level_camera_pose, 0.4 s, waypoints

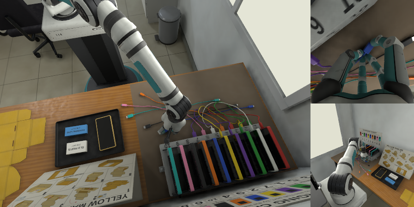R 64 761 197, -3 100 -2, -28 1 96, 2, tips 0 -9 148, 44 -14 146, 9 9 148, -3 5 149, -13 -4 148. Base. Camera 1599, -2 92 39, 100 2 0
R516690299497600498472501596002t500500500i500500500m500500500r500500500l500500500 B500500500

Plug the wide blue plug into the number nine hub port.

R515692299498600498473501596000t500501499i500500501m492491499r501498499l512504500
